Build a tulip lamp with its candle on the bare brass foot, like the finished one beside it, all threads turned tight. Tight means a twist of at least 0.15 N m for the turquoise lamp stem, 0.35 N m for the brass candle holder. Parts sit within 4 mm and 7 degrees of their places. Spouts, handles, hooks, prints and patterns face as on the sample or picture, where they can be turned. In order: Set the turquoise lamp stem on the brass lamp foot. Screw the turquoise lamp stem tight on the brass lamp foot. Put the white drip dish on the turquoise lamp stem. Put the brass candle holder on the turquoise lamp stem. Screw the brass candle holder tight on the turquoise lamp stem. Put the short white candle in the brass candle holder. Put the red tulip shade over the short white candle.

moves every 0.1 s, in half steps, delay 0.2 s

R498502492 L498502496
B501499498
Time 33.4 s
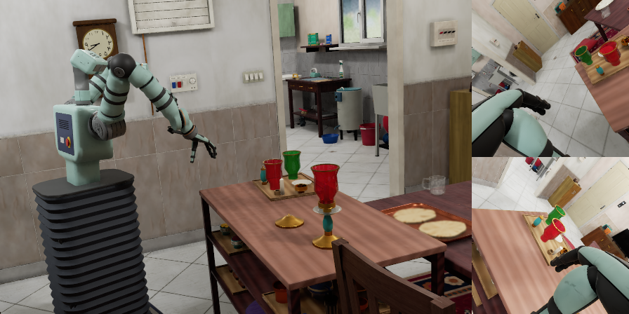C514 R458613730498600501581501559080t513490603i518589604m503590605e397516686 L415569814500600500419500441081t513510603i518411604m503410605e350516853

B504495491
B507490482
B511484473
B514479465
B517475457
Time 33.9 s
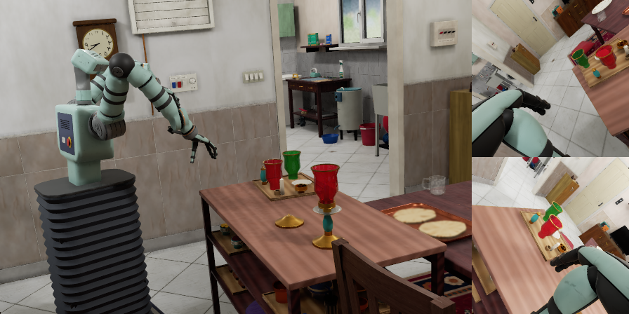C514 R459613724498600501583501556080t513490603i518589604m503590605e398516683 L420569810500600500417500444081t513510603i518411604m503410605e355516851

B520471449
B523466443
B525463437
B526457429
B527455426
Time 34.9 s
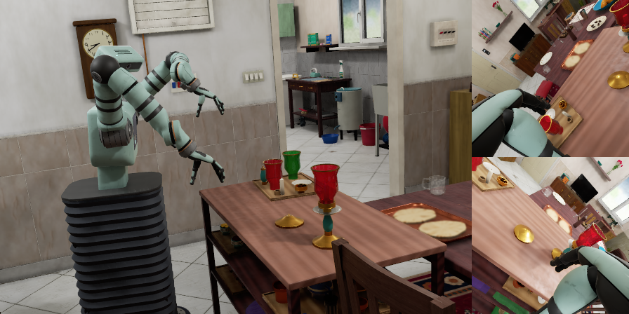C514 R467613646498600502599501514080t513490603i518589604m503590605e396516637 L469570740500600500401500486081t513510603i518411604m503410605e430519810

B530454421
B528455425
B527457428
B526460433
B524464438
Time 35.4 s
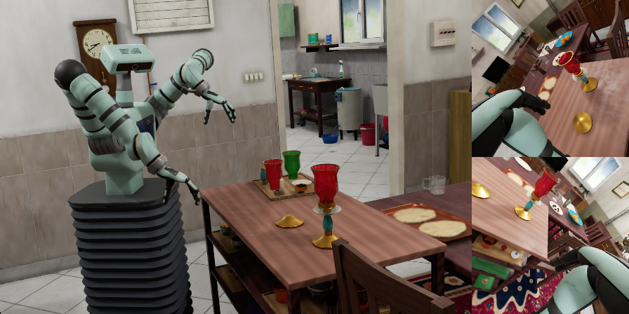C514 R448613591500600502598500481080t513490603i518589604m503590605e380516608 L481570679500600501402500519081t513510603i518411604m503410605e465518763

B522468444
B519472451
B516476459
B514480467
B511485475
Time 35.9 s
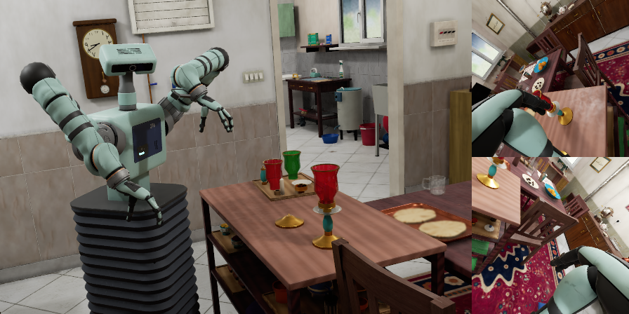C514 R427613560501600502592500460080t513490603i518589604m503590605e363516591 L478570639500600500408500540081t513510603i518411604m503410605e482518722

B507491484
B503496493
hold
hold
hold
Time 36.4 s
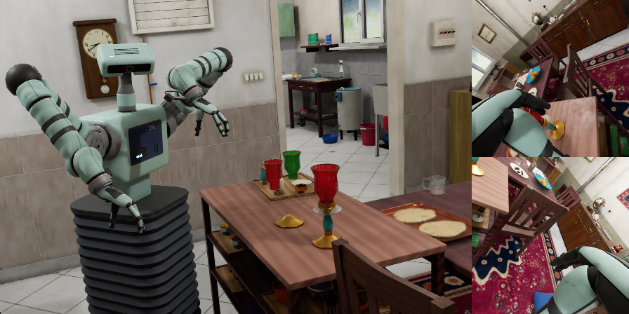C514 R419613551501600502589500454080t513490603i518589604m503590605e356516585 L475570626500600500411500546081t513510603i518411604m503410605e485518706

hold
hold
hold
hold
hold
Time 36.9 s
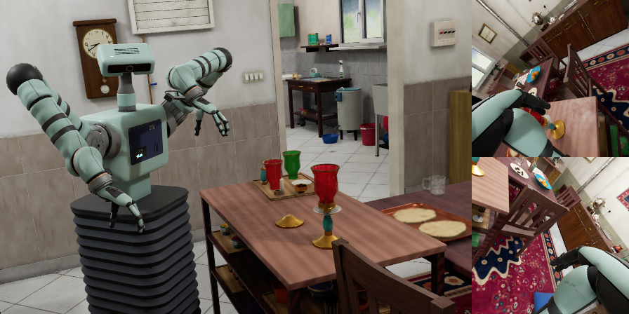C514 R419613551501600502589500454080t513490603i518589604m503590605e357516584 L475570627500600500411500546081t513510603i518411604m503410605e485519705

hold
E510501
E531502
E561504
E591505
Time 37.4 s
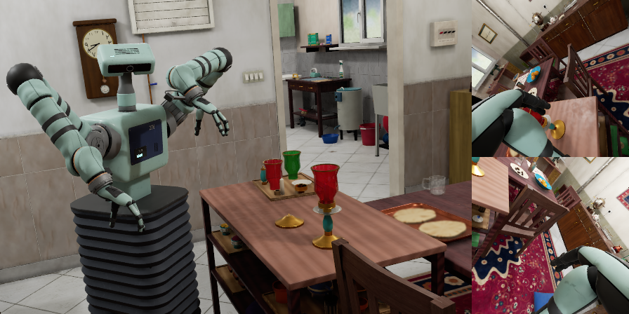C514 R419613551501600502589500454080t513490603i518589604m503590605e356516585 L475569627500600500411500546081t513510603i518411604m503410605e485518706

E618507
E639508
E653509
E659510
E656510
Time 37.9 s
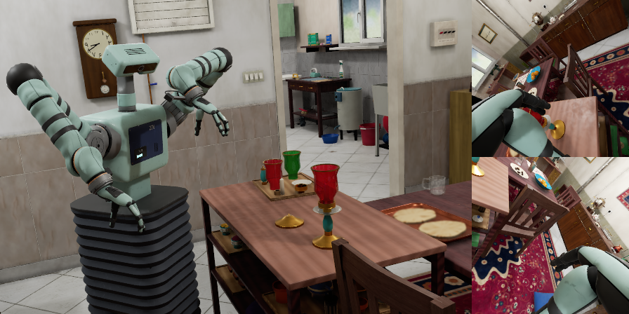C514 R419613551501600502589500454080t513490603i518589604m503590605e356516585 L475570627500600500411500546081t513510603i518411604m503410605e485518706

E644509
E625508
E600506
E569504
hold
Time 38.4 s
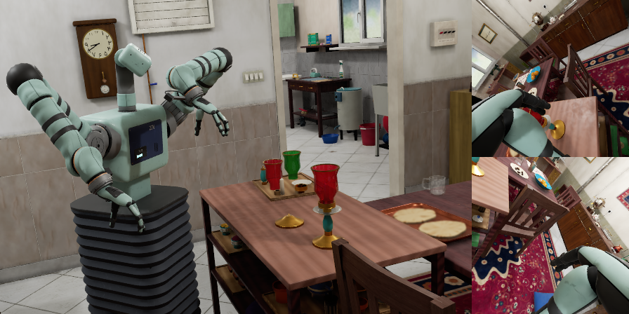C514 R419613551501600502589500454080t513490603i518589604m503590605e357516585 L475570627500600500411500546081t513510603i518411604m503410605e485518706

hold
hold
hold
hold
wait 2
B501502499
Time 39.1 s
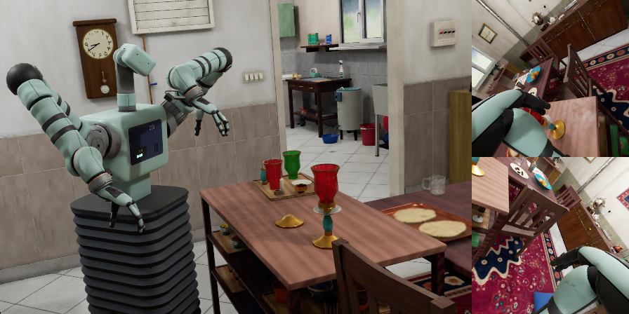C514 R419613551501600502589500454080t513490603i518589604m503590605e357516585 L475570627500600500411500546081t513510603i518411604m503410605e485518706

B504507497
B506511496
B505510497
hold
hold
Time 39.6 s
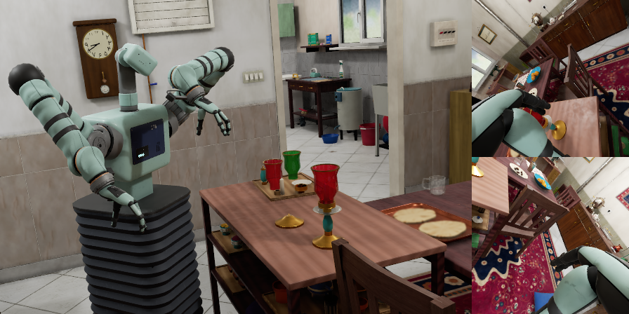C514 R420613552501600502588500453080t513490603i518589604m503590605e358516587 L477569627501600500412500547081t513510603i518411604m503410605e488519707

hold
hold
hold
hold
hold
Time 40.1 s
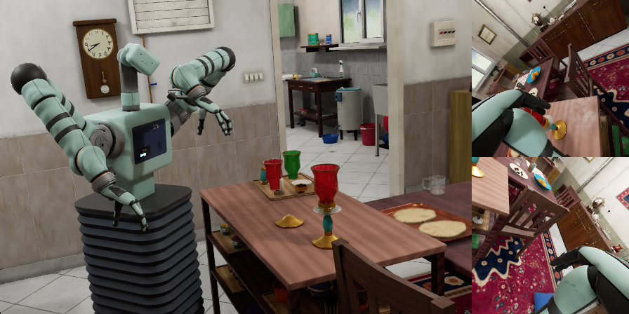C514 R421613553501600502588500453080t513490603i518589604m503590605e359516587 L477569628501600500412500547081t513510603i518411604m503410605e489518707

hold
hold
hold
R497506503 L497506501
R500516504e511504509 L501518503e492498503
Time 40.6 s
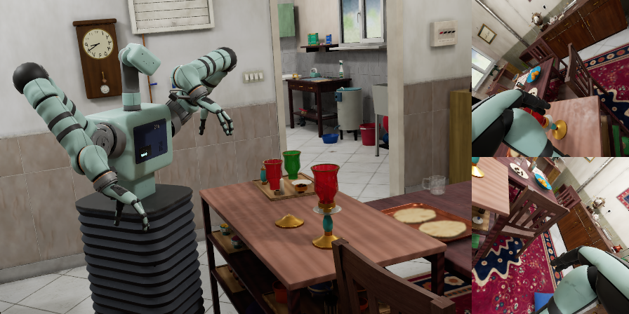C514 R422613554501600502588500453080t513490603i518589604m503590605e359516587 L478570628500600500412500547081t513510603i518411604m503410605e489518707

R503532503e517516512 L503532503e488506503
R501546503e518530510 L503544503e490520502
R501554503499500502500e513536506 L504552502499500502500e494524499
R499556502e510538502 L501554503e496528498
R498552504e511536505 L498548504500500500500e497528497
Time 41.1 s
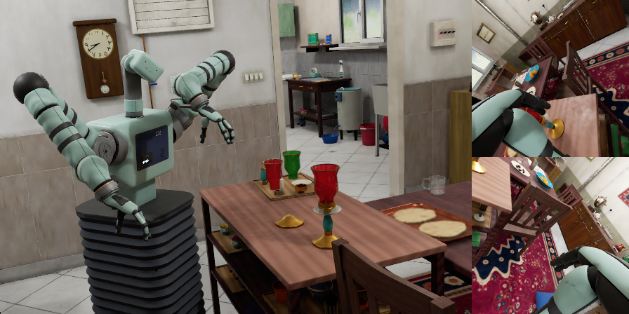C514 R422621553500600502588501453080t513490603i518589604m503590605e359522586 L479578628500600500412500547081t513510603i518411604m503410605e488521707

R498548506e518530510 L498542504e497528497
R500554504502500501500e526530505 L498542504e499530497
R505558504503500503500e534532502 L498542504e499530497
R506560501502500505500e538532499 L498540504e499530497
R504560500502500505500e539532500 L498538504e498530499
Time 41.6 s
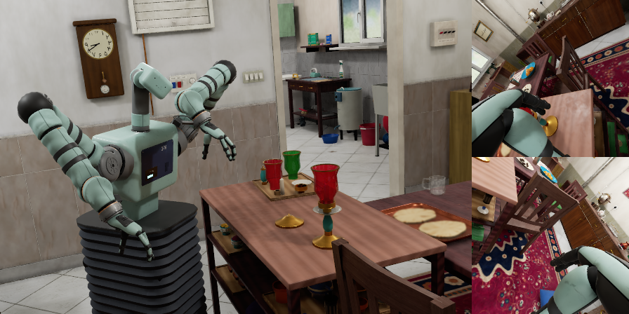C514 R422634553499600503589502454080t513490603i518589604m503590605e360536585 L479590628499600500412499547081t513510603i518411604m503410605e488530706

R504564500502500505500e539534495 L497538503e496528500
R504560502502500505500e541532500 L496534505e493526501
R502544501e544518514 L496522505e491522505
R500520504501502503500e528504516 L495506507e489508506
L497498507499500497500
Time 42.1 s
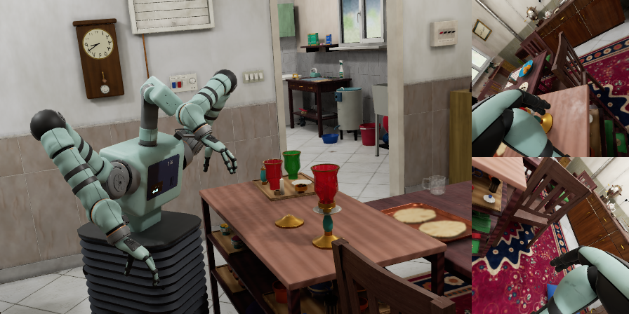C514 R424650552494600506588508454080t513490603i518589604m503590605e368548582 L479600628500600500412499547081t513510603i518411604m503410605e487538706

hold
L497506503
hold
hold
L502502501499502502500
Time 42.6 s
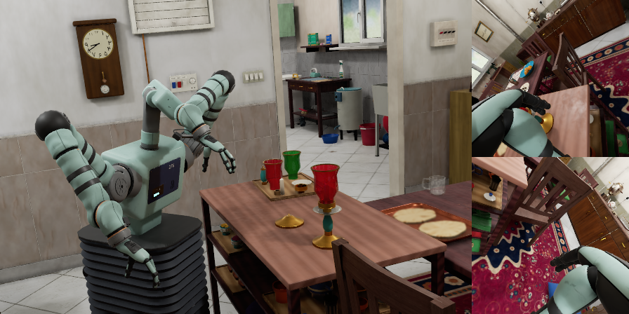C514 R424652553493600506588509453080t513490603i518589604m503590605e370549583 L478600629501600500412501547081t513510603i518411604m503410605e486539707

L503496499494504504500
L505490493485508505500
L508484486477512508500e525508528
L512474481470518509500e532512537
L517460479463522510500e540520549
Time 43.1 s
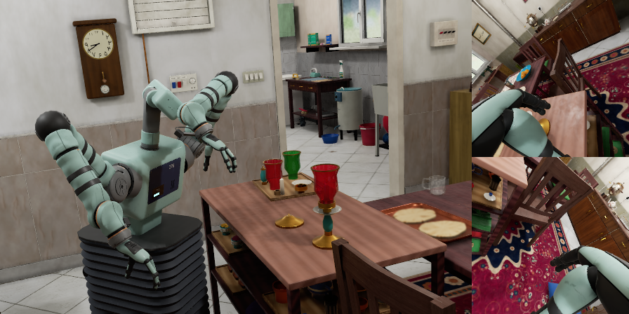C514 R424652552493600506588509453080t513490603i518589604m503590605e370549583 L479599626498600493414502551081t513510603i518411604m503410605e488540708

L520448483455526509500e547528559
R499502502 L524434489448532504500e550534571
L526418500442536499500e548538581
L528408516436540493500e545546593
L528402538433542483500e538554601
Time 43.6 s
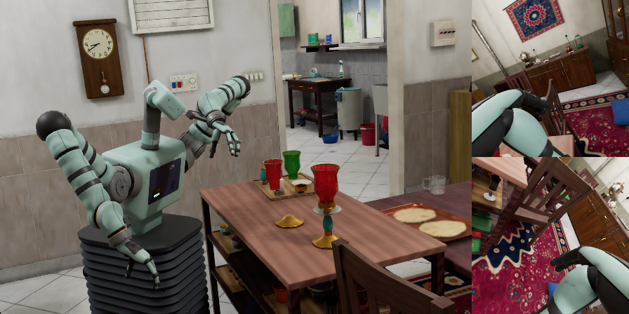C514 R424652552493600506588509453080t513490603i518589604m503590605e371549583 L483586620486591461426517565081t513510603i518411604m503410605e500546723

L523402564433542469500e526560609
L516412591435542458500e512564616
L503432612443542445500e494562617
L483456623451542436500
L457480623461542432500e463542599
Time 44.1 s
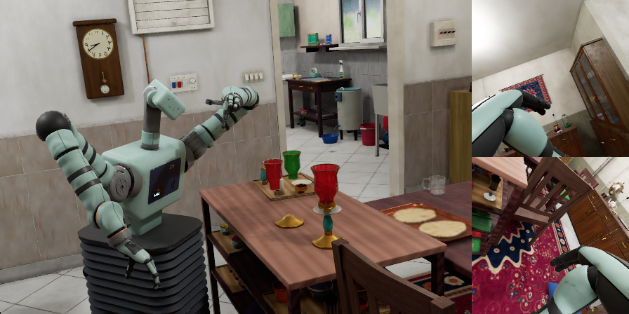C514 R424653552493600506588509453080t513490603i518589604m503590605e370549583 L490558632478558422464570562081t513510603i518411604m503410605e508562752

L434498611476548433500e459526576
L425512601494552441500e462512554
L440528601509548447500e464512545
L477546612518532451500e454520552
L515564615527512457500e442528560
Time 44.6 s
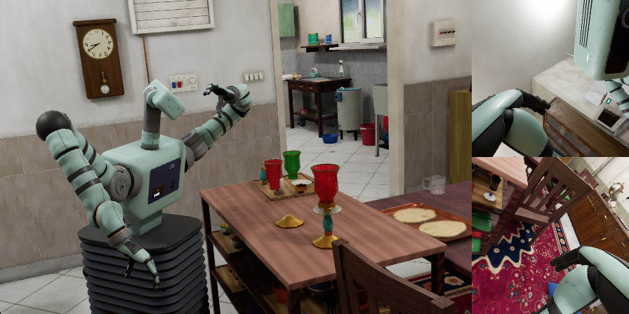C514 R424652552493600506588509453080t513490603i518589604m503590605e371549583 L476552666473550418542583536081t513510603i518411604m503410605e499573777

L535574604534496466500e431518556
L539578577536484481500e431504540
L539576542533478499500e439488526
L538576514524472515500e451482512
L535574500519470521500e459476504
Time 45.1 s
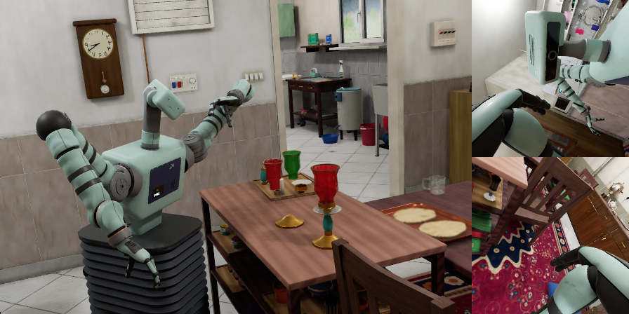C514 R424652553493600506588509453080t513490603i518589604m503590605e371549583 L483572692490576436563555555081t513510603i518411604m503410605e480578793

L529572499517470522500e466474499
L523566501516472520500e469472496
L517560505515474517500e473470493
L513552505513478514500e478472491
L509542504511482511500e482476490
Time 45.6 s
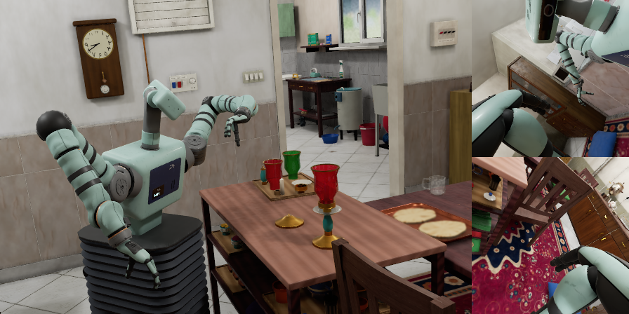C514 R424652552493600506588509453080t513490603i518589604m503590605e371549583 L491591693490584446534553577081t513510603i518411604m503410605e468571794

L507534505508488508500e487482490
L505524504507492503500e490486492
L501512503e495490496
L498504504502498501500e498496499
L497502503e498498499
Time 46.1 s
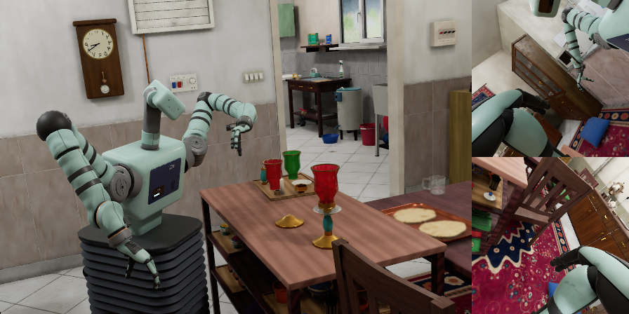C514 R424653552493600506588509453080t513490603i518589604m503590605e371550583 L494600694489587452519549585081t513510603i518411604m503410605e463566792

hold
hold
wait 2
L497504503
hold
hold
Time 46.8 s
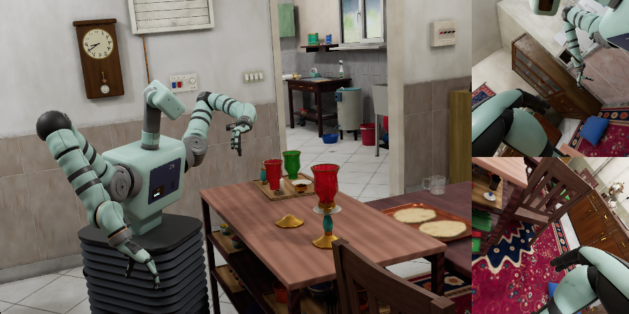C514 R424652552493600506588509453080t513490603i518589604m503590605e371549583 L494600694489587453519549585081t513510603i518411604m503410605e463565792

L501504518503504499500t500499500i500501500m500501500
L507506535508508497500t500494501i500506501m500507500
L512508559510510496500t500489501i500512501m500512500
L517512583512512497500t500485501i500514501m500512500
L520514597512512497500t500487500i500512500m500512500
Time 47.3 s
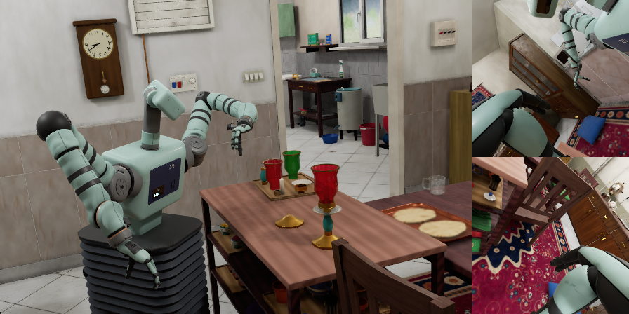C514 R424653552493600506588509453080t513490603i518589604m503590605e371549583 L494601696489588454521547586081t513510603i518412605m503411605e461565792

L522516603512510497500t500494500i500503500m500502500
L524518603512510497500t501480498i500512499m500508499
L524520603512512497500t500499500i500501500m500503500
L524520603512512497500t500486499i500509500m500506500
L524522603512510497500t499507500i500496500m500500501e505506504
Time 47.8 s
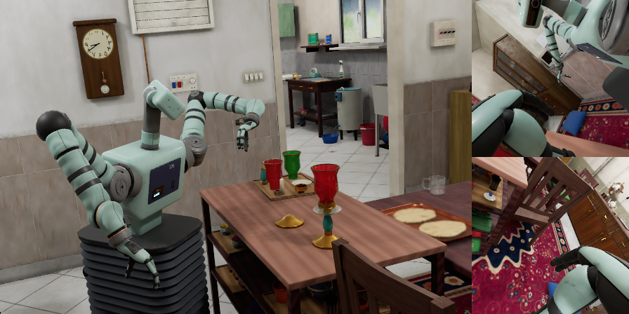C514 R424652552493600506588509453080t513490603i518589604m503590605e371550583 L500604723488593465532537587052t513492605i518428606m504426605e453563792

L522524603512510497500e510508506
L522524603512510497500m500499500e516506504
L522526603513510495500
L523528601511512494500
L523530601511512494500
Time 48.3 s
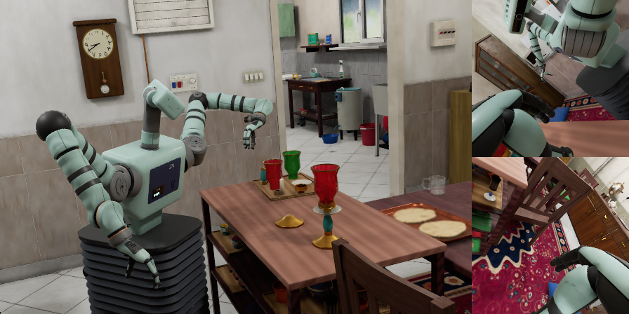C514 R424652553493600506588509453080t513490603i518589604m503590605e371549583 L507610752489596475541527587049t512491604i518429605m504429606e454565793

L523532601511510494500
L522534598511510494500
L522536598511510494500
L520542597511510494500
L521548595513512495500
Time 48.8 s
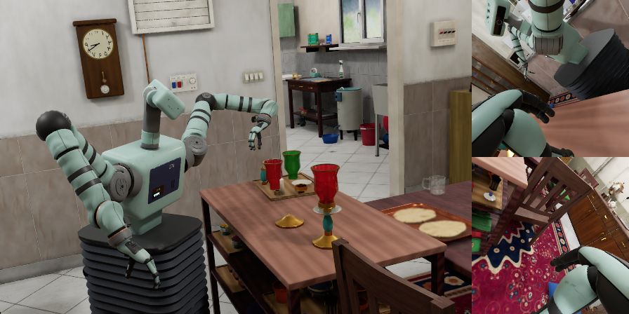C514 R424652553493600506588509453080t513490603i518589604m503590605e371550583 L514618780492598484551517585050t512492604i518429605m504429605e462567793

L520554591511512494500
L519560584511510494500
L515570572512510492500
L511574557510510491500
L505562535509508495500
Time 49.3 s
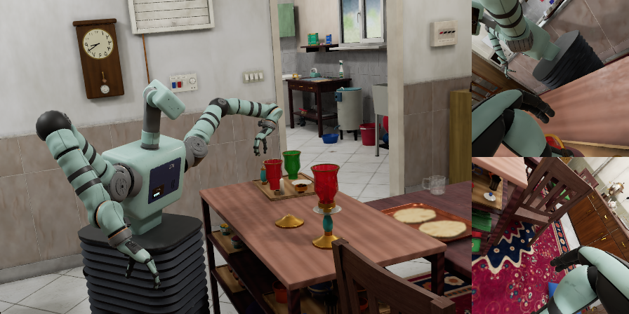C514 R424652553493600506588509453080t513490603i518589604m503590605e371550583 L520631806496600494559508580051t512492604i518429605m504429605e476574793

L500546515506506496500
L498526504
hold
hold
hold
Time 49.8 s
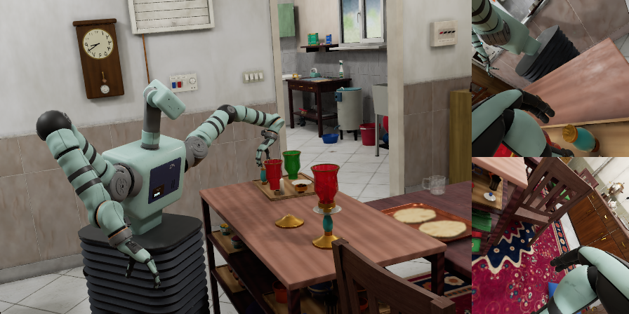C514 R424652553493600506588509453080t513490603i518589604m503590605e371549583 L522645815500600499564501577051t512492604i518429605m504429605e483581793

hold
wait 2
L497502497
hold
L496500498
hold
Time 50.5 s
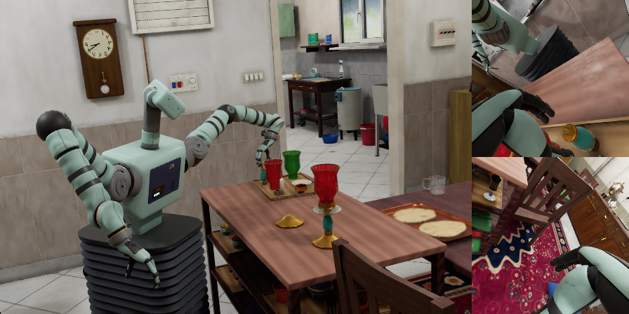C514 R424652553493600506588509453080t513490603i518589604m503590605e371549583 L522645814500600499564500577051t512492604i518429605m504429605e483581793

L496504498
L496514500
L493528501
L492540503
L491548505
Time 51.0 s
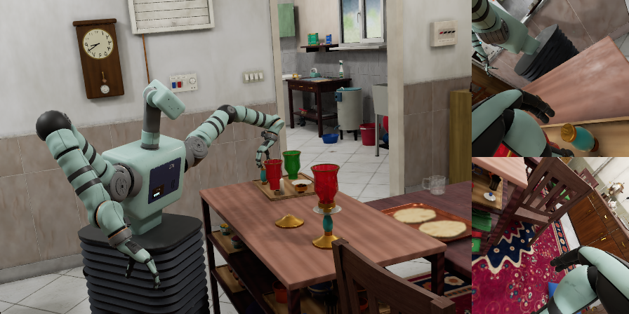C514 R424652553493600506588509453080t513490603i518589604m503590605e371549583 L522647814500600499564500577051t512492604i518429605m504429605e483581793

L492546503
L496540500
L496534500
L496526498
L498514499
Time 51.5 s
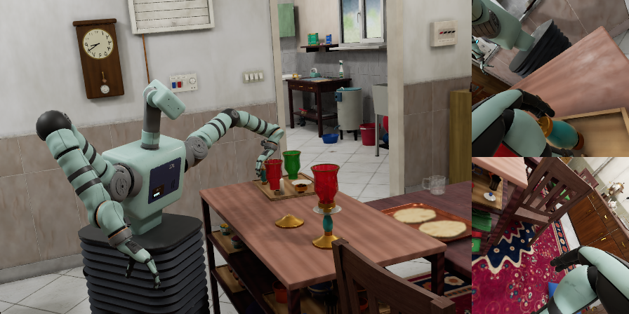C514 R424652553493600506588509453080t513490603i518589604m503590605e371549583 L521658815500600499564501577051t512492604i518429605m504429605e485586793

L498506499
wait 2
Lt500496500i500503500m500503500
Lt500494500i500505500m500505500
Li500505500m500505500
Lt500495500i500505500m500505500
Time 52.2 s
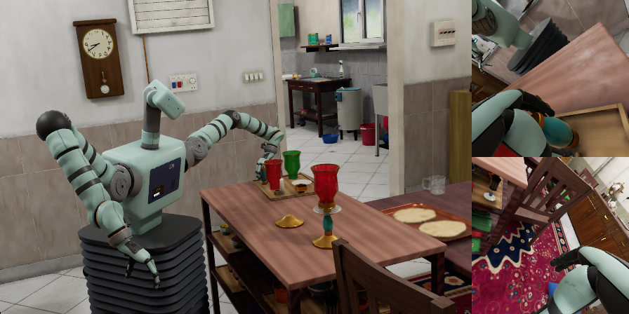C514 R424652553493600506588509453080t513490603i518589604m503590605e371549583 L521661815500600499564500577050t512492604i518429605m504429605e487587793

Lt500496500i500505500m500505500
Lt500496500i500505500m500505500
Lt500497500i500505500m500505500
Lt500497500i500505500m500505500
Lt500496500i500505500m500505500
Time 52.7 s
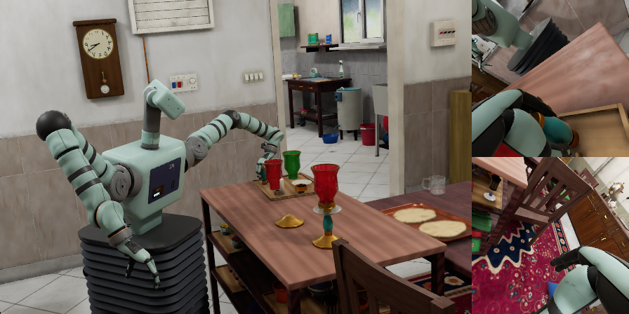C514 R424652553493600506588509453080t513490603i518589604m503590605e371549583 L521661815500600499564500577035t512484604i518437605m504437605e487587793

Lt500501500i500499500m500505500
Lt501496499i500502499m500501499
Lt501488497i500507498m500503498
Lt501481496i500512497m500504498
Lm500505498
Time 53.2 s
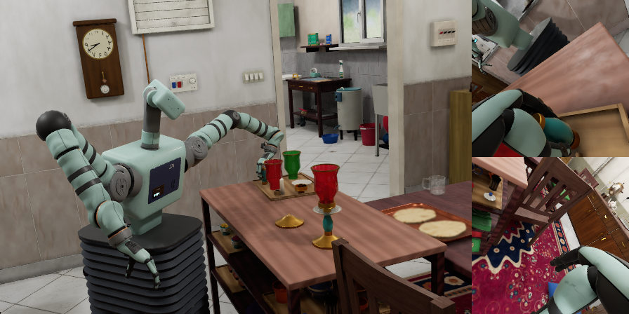C514 R424652553493600506588509453080t513490603i518589604m503590605e371549583 L521661815500600499564500577031t513484604i518440605m504442606e486587793

L496498498t501483496m500506498
L496490498t501483496i499512497
L498480499
L498468499t502482495m500507498
L497462501
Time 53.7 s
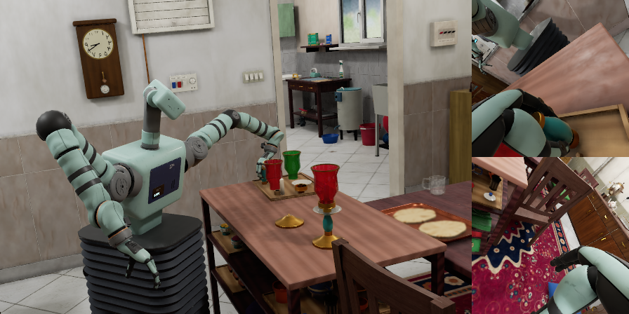C514 R424652553493600506588509453080t513490603i518589604m503590605e371549583 L521660815500600499564500577027t512481604i518441605m503442605e486587793

L496466498t502481495i499512497
L496474498
L498486499
hold
hold
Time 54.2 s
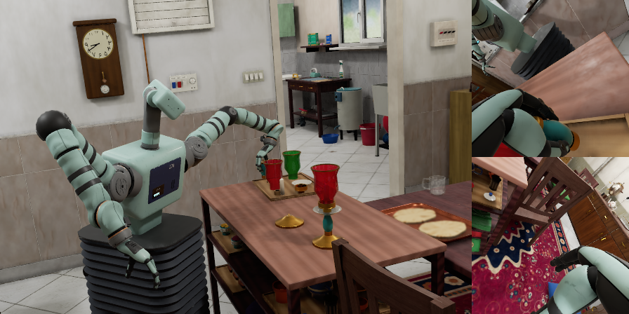C514 R424652553493600506588509453080t513490603i518589604m503590605e371549583 L521651815500600500564500577026t513481604i518443605m502441605e484583793

hold
L483490495
L469480485500502500500e463466506
L459468463500504500500
L454464439500504500500
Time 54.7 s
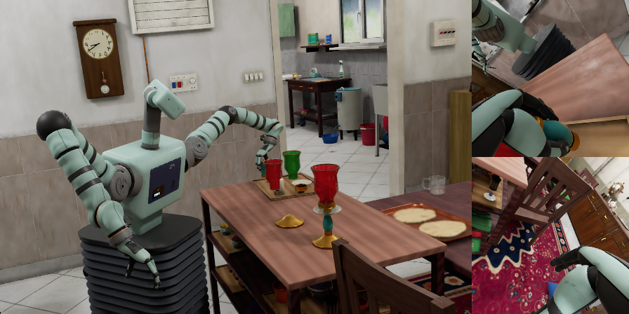C514 R424652553493600506588509453080t513490603i518589604m503590605e371549583 L520650815500600499564501577026t513481604i518443605m502441605e482581793

L459468418500506500500
L469474404500506500500
L478482397497506501500
L485488396497506501500e466486499
L490492396e478496501
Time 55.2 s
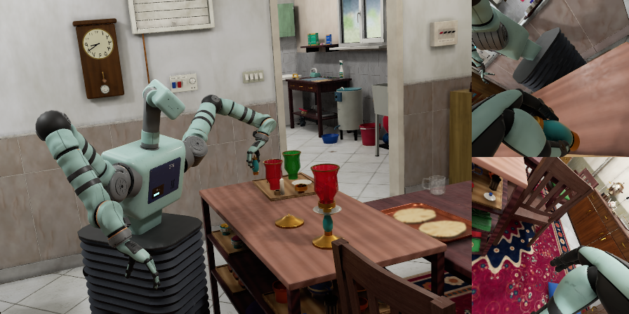C514 R424652553493600506588509453080t513490603i518589604m503590605e371550583 L510643800500600500567499574026t513481604i518443605m502441605e466568793

L495494394497504501500e493500501
L499496393497506501500e506504502
L501498394498506499500e518510503
L504500393498504499500t500481495i499510497m502508497e527516503
L507502395497504501500
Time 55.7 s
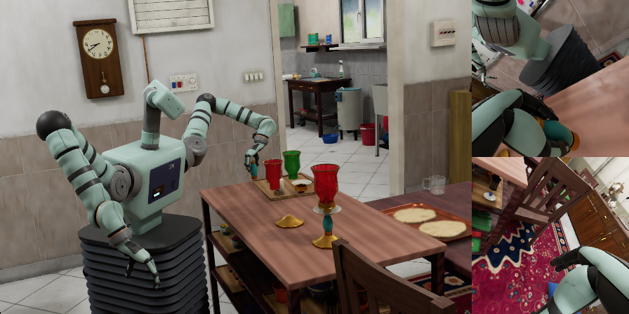C514 R424652553493600506588509453080t513490603i518589604m503590605e371549583 L508639771500600500571500571026t513481604i518443605m502441605e462567794

L510506394497504501500
L512506394498504499500
L514506395498506499500
L516508394
L520510396498504499500
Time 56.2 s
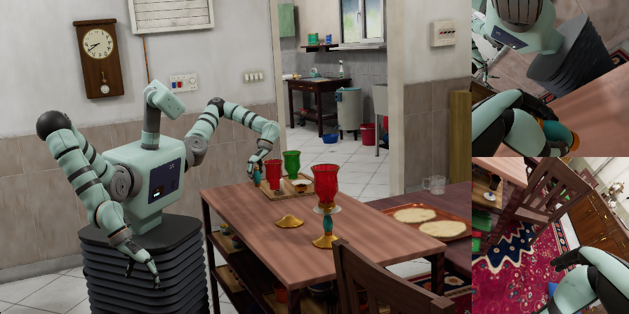C514 R424652552493600506588509453080t513490603i518589604m503590605e371549583 L511640740500600500574500567027t512481604i518443605m504441605e475574793

L524510397498506499500
L527512399498504499500
L531514400497504501500
L537516403497506501500e579548425
L542516405498506499500
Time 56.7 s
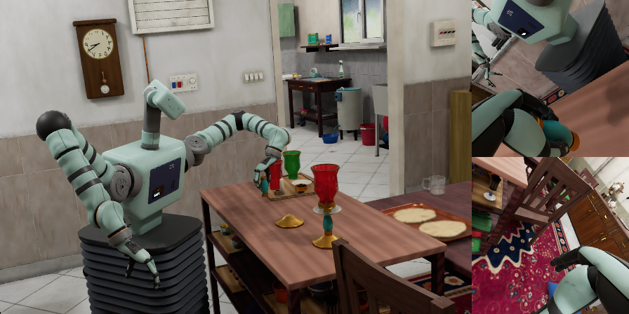C514 R424652552493600506588509453080t513490603i518589604m503590605e371549583 L517642712500600501578500563027t512481604i518443605m504441605e499589784

L550520417499504497500t502481495m500509497
L556522435498504499500
L549520460498504499500
L537516483
L519508495
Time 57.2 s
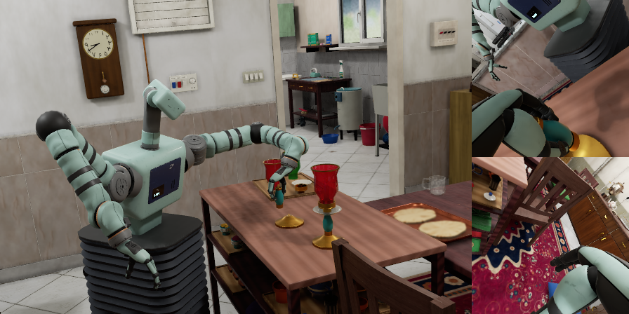C514 R424653552493600506588509453080t513490603i518589604m503590605e370549583 L530647688499600500581501559027t512481604i518443605m503441605e516601763

hold
hold
hold
hold
hold
L498500504
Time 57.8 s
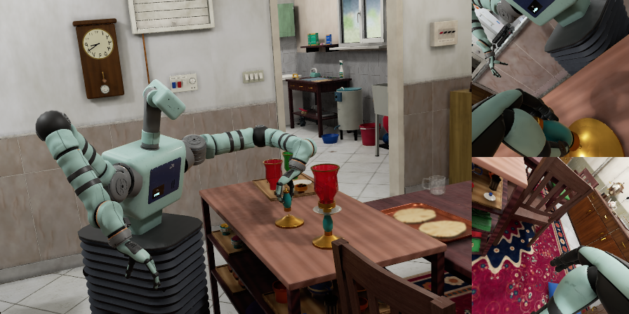C514 R424652552493600506588509453080t513490603i518589604m503590605e370549583 L535649686500600500581500558027t512481604i518443605m503441605e518603759

hold
L499502502
Lt503481495
hold
hold
L500508504496500500500
